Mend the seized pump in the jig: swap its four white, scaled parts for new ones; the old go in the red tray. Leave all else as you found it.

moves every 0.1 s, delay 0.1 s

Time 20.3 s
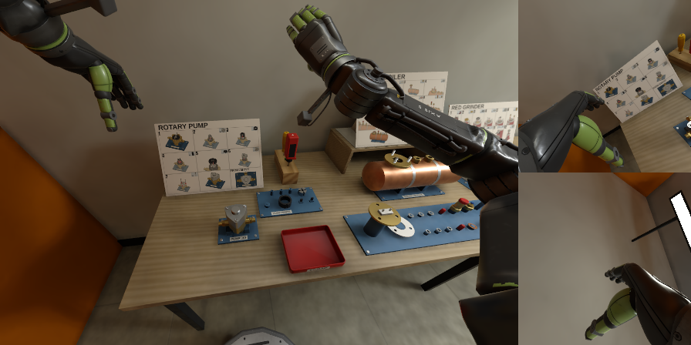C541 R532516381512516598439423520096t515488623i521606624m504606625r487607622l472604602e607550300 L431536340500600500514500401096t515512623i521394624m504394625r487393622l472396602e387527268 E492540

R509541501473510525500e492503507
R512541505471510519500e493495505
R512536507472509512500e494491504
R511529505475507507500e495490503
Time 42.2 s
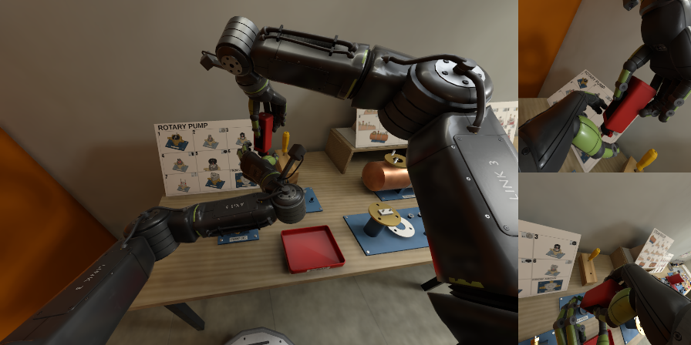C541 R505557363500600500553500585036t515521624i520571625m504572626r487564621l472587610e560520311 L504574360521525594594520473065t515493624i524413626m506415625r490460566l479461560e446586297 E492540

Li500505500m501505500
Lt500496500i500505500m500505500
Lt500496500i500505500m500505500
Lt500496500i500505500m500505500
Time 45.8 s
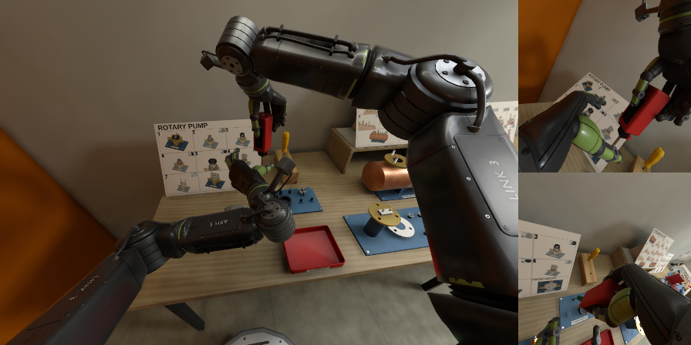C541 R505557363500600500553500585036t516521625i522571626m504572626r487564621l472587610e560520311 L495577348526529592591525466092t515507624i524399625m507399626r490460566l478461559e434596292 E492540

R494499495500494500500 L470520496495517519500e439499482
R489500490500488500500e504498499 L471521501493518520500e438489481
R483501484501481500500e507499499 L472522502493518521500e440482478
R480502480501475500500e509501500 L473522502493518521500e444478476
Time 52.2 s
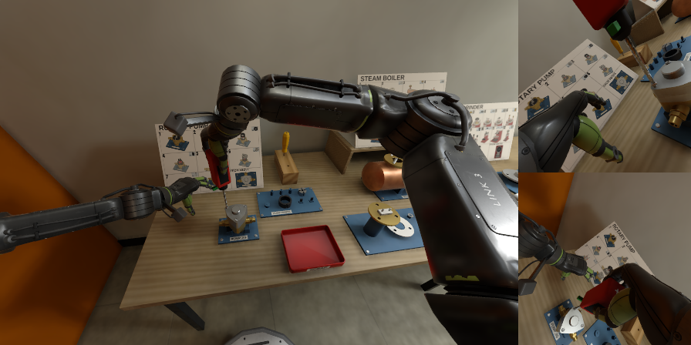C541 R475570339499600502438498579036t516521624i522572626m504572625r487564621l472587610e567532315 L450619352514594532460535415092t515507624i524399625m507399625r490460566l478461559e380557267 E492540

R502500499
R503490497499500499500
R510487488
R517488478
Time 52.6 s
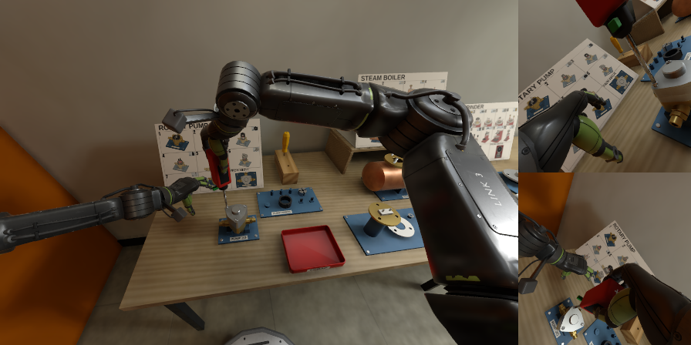C541 R477567336500600500438500579036t516521624i522572626m504572626r487564621l472587610e569530313 L450620352514594531460534415092t515507624i524399625m507399625r490460566l478461559e381556266 E492540

R521493473e519493493
R520496474e518494493
R513499484
R505500494
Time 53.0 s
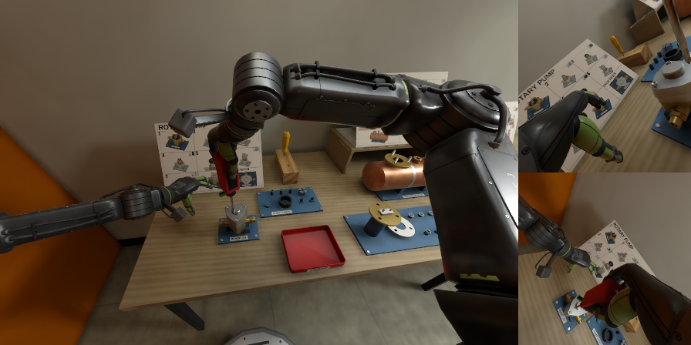C541 R484565327500600501438499579036t516521624i522572626m504572626r487564621l472587610e576528312 L450619352514594532460535415092t515507624i524399625m507399625r490460566l478461559e380556266 E492540

R501501499
hold
hold
hold
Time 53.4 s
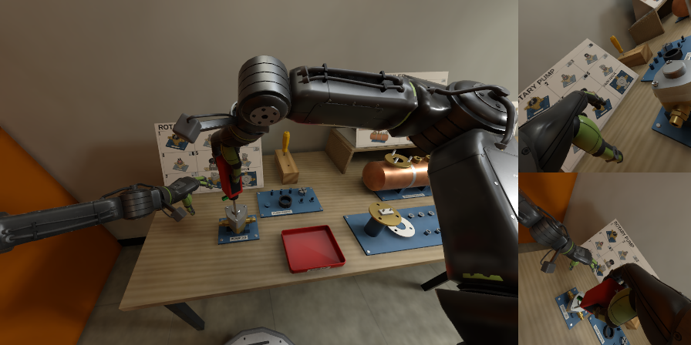C541 R485566327500600500438500579036t516521624i522572626m504572626r487564621l472587610e576528311 L450619352514594531460534415092t515507624i524399625m507399625r490460566l478461559e380556266 E492540

hold
R501500499
R501501499
R502502498501500501500
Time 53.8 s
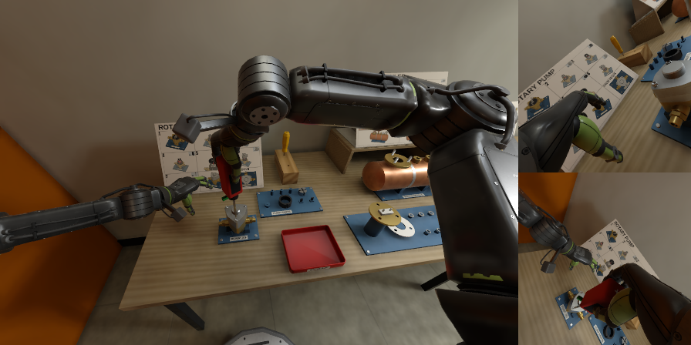C541 R485567327500600500438500579036t516521624i522572626m504572626r487564621l472587610e576528312 L450619352514594532460535415092t515507624i524399625m507399625r490460566l478461559e380556266 E492540

R502502498
R501502498
R501502499
R501503499
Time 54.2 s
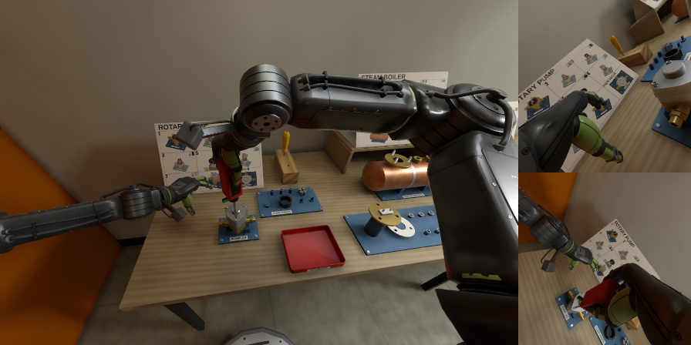C541 R485568326499600501438498579036t516521624i522572626m504572626r487564621l472587610e576529312 L450619352514594532460535415092t515507624i524399625m507399625r490460566l478461559e380556266 E492540

R501503499
R501507499
R501510499
R502510498
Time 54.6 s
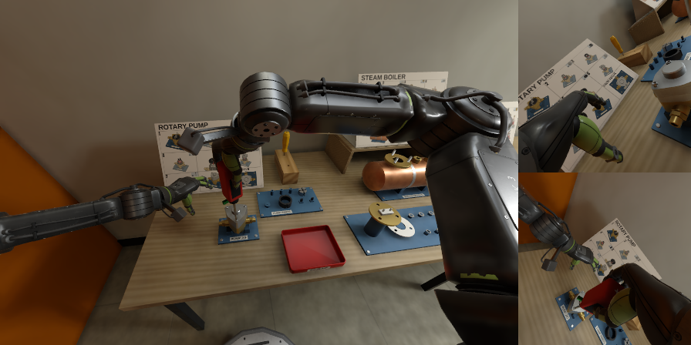C541 R484570327498600502438497579036t516522624i522572626m504572626r487564621l472587610e577531312 L450619352514594532460535415092t515507624i524399625m507399625r490460566l478461559e380556266 E492540

hold
hold
hold
hold
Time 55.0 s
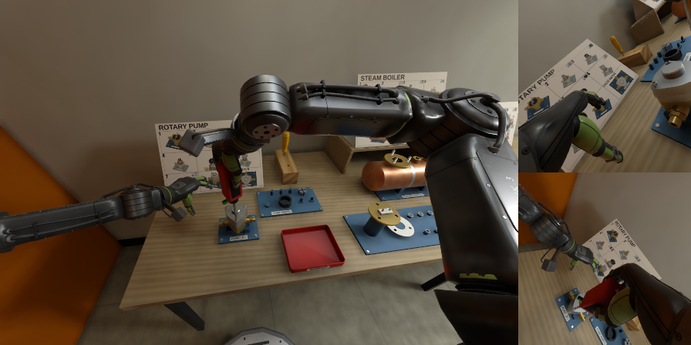C541 R484570327498600502438497579036t516522624i522572626m504572625r487564621l472587610e577531313 L450619352514594532460535415092t515507624i524399625m507399625r490460566l478461559e380556267 E492540

R502509499
hold
hold
hold
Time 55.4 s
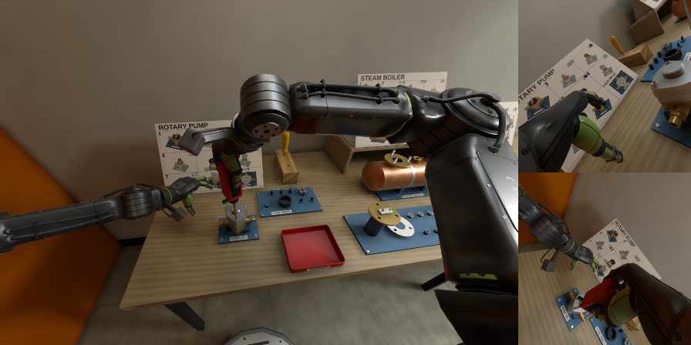C541 R484570327498600502438497579036t516522624i522572626m504572625r487564621l472587610e576531313 L450619352514594532460535415092t515507624i524399625m507399625r490460566l478461559e380556267 E492540

hold
hold
hold
R502510499
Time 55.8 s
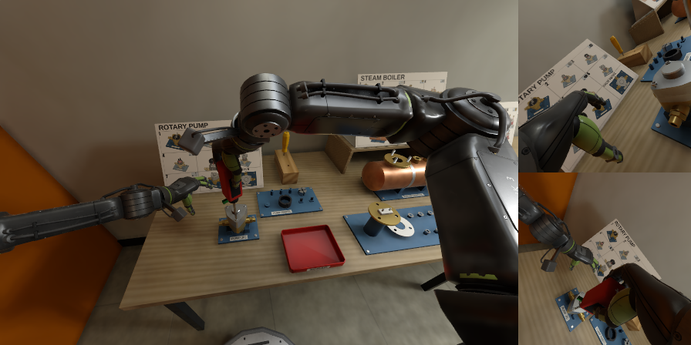C541 R484570327498600502438497579036t516522624i522572626m504572625r487564621l472587610e576531313 L450619352514594532460535415092t515507624i524399625m507399625r490460566l478461559e380556267 E492540

hold
R502510499
hold
hold
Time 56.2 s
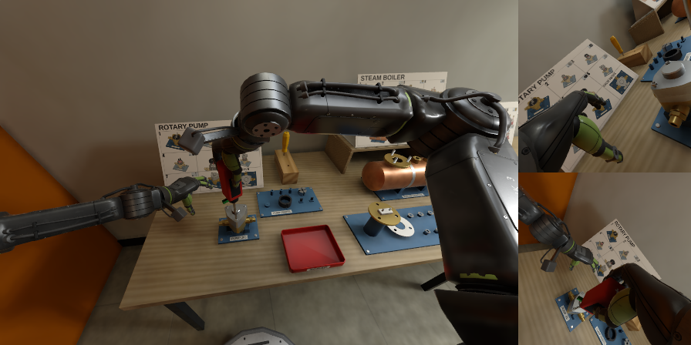C541 R484570327498600502438497579036t516522624i522572626m504572625r487564621l472587610e576531313 L449619352514594532460535415092t515507624i524399625m507399625r490460566l478461559e380556267 E492540

hold
R502510499
hold
hold
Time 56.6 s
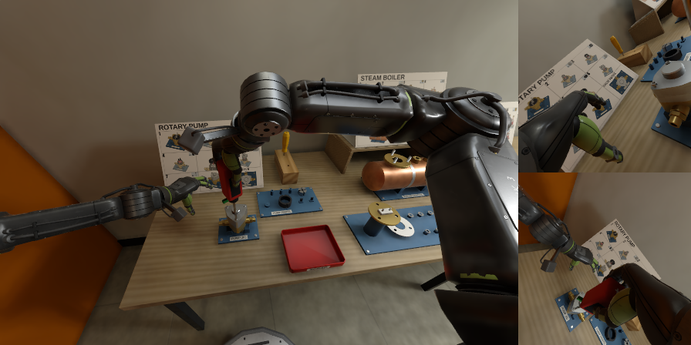C541 R484570327498600502438497579036t516522624i522572626m504572625r487564621l472587610e576530313 L449619352514594532460535415092t515507624i524399625m507399625r490460566l478461559e380556267 E492540

hold
hold
hold
hold
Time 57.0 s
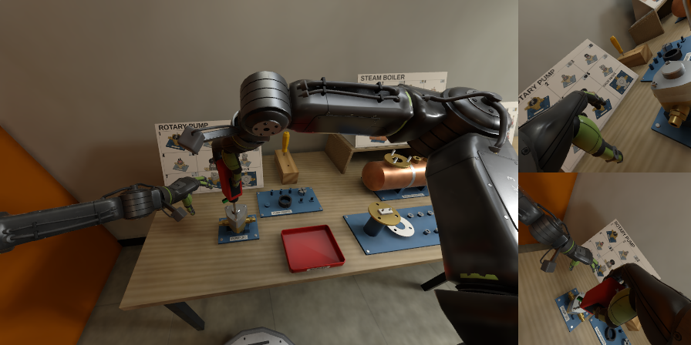C541 R484569327498600502438497579036t516522624i522572626m504572625r487564621l472587610e576530313 L449619352514594532460535415092t515507624i524399625m507399625r490460566l478461559e380556267 E492540

hold
hold
R502509498
R502499498
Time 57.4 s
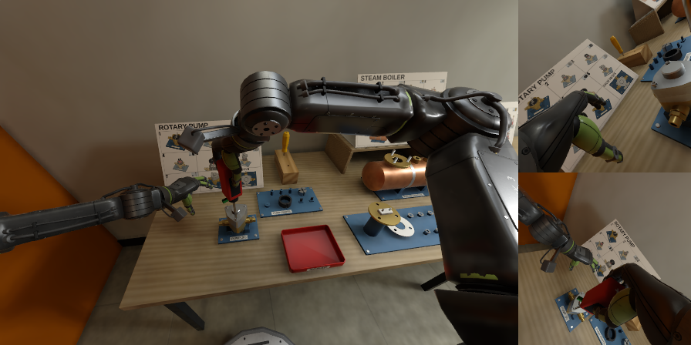C541 R484569327498600502438497579036t516522624i522572626m504572625r487564621l472587610e576530313 L449619352514594532460535415092t515507624i524399625m507399625r490460566l478461559e380556267 E492540

R503489501
R506487512
R511489522
R514494527e510503498
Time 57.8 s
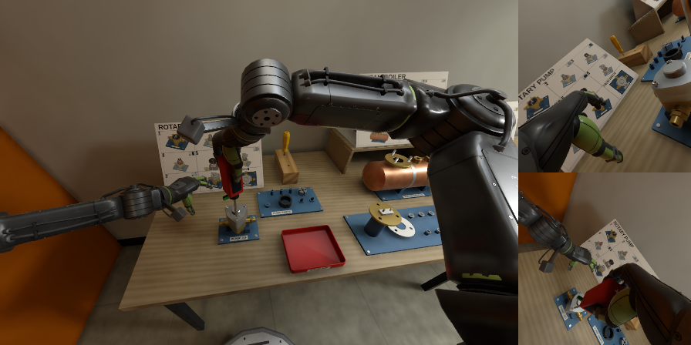C541 R486566330499600501438499579036t516522624i522572626m504572626r487564621l472587610e578530311 L450619352514594531460534415092t515507624i524399625m507399625r490460566l478461559e380556266 E492540

R513497526501500500500
R509499517
R504500506
R501499500
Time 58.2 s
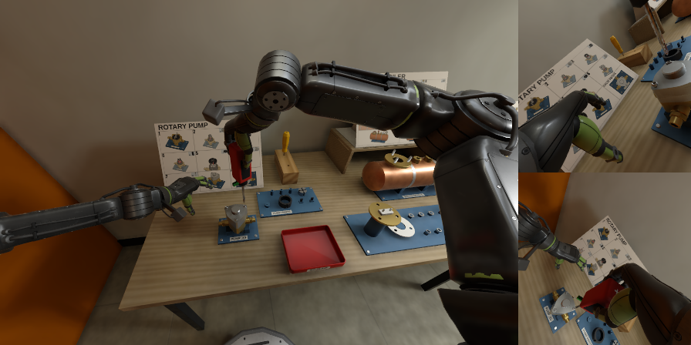C541 R490566340500600502438498579036t516522624i522572626m504572626r487564621l472587610e581532311 L450619352514594531460534415092t515507624i524399625m507399625r490460566l478461559e380556266 E492540

hold
hold
hold
R501501500
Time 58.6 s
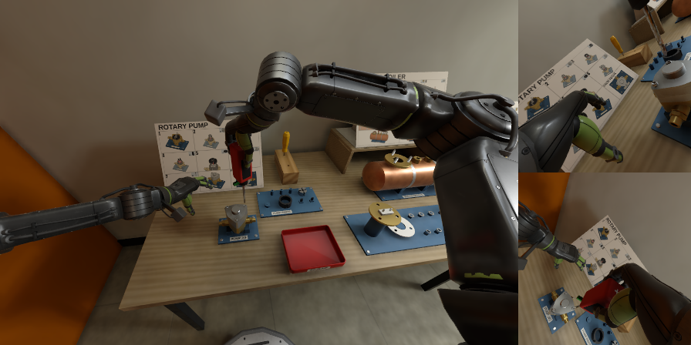C541 R490566340500600502438498579036t516522624i522572626m504572626r487564621l472587610e581532311 L450619352514594532460535415092t515507624i524399625m507399625r490460566l478461559e380556266 E492540

R501503500
R501503499
R501502499
R501502499
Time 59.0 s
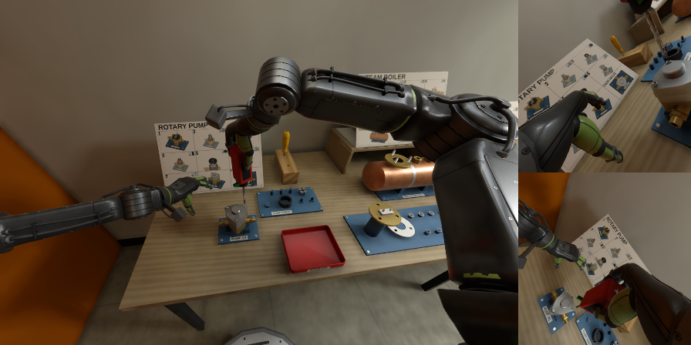C541 R490568340499600502438498579036t516522624i522572626m504572626r487564621l472587610e581533311 L450619352514594531460535415092t515507624i524399625m507399625r490460566l478461559e380556266 E492540

R501503499
R501503499
R501503499
R501506499
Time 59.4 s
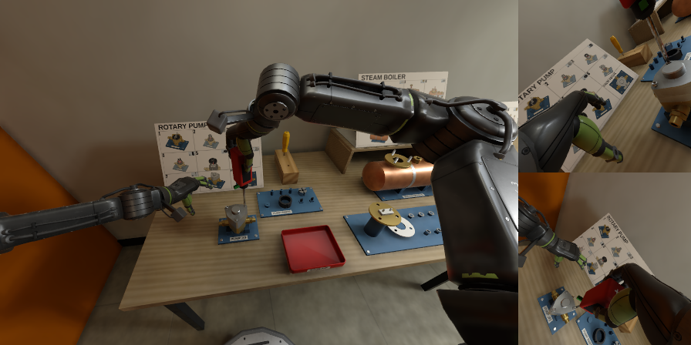C541 R490570340499600502438498579036t516522624i522572626m504572626r487564621l472587610e581534312 L450619352514594532460535415092t515507624i524399625m507399625r490460566l478461559e380556266 E492540

R501511499
R501511499
hold
hold
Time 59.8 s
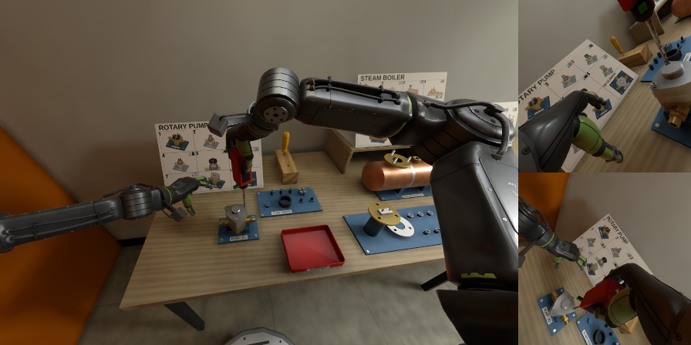C541 R490570341499600503438497579036t516522624i522572626m504572626r487564621l472587610e581534313 L449619352514594532460535415092t515507624i524399625m507399625r490460566l478461559e380556267 E492540

hold
hold
hold
hold
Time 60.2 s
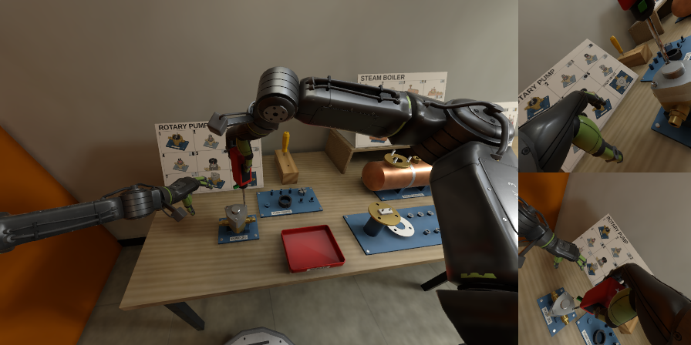C541 R490570341499600503438497579036t516522624i522572626m504572626r487564621l472587610e581534313 L450619352514594532460535415092t515507624i524399625m507399625r490460566l478461559e380556267 E492540

R502510499
hold
hold
hold
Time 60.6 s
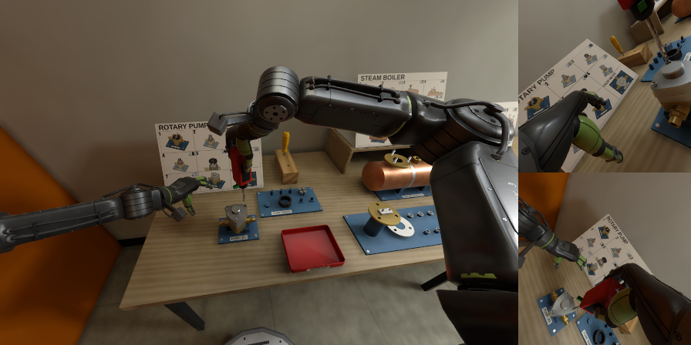C541 R490570341499600503438497579036t516522624i522572626m504572626r487564621l472587610e581534313 L450619352514594532460535415092t515507624i524399625m507399625r490460566l478461559e380556267 E492540

hold
hold
hold
hold
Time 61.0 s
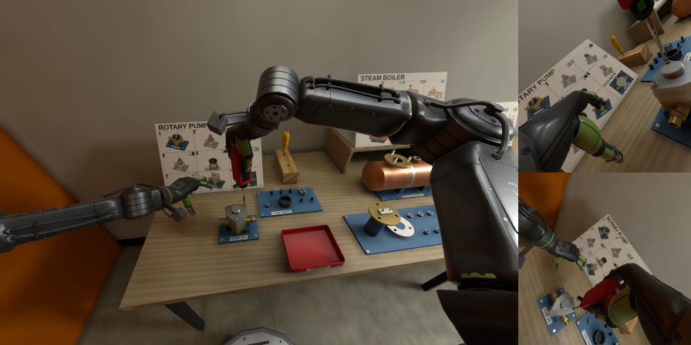C541 R490570341499600503438497579036t516522624i522572626m504572626r487564621l472587610e581534313 L450619352514594532460535415092t515507624i524399625m507399625r490460566l478461559e380556267 E492540

R502511499
hold
hold
hold
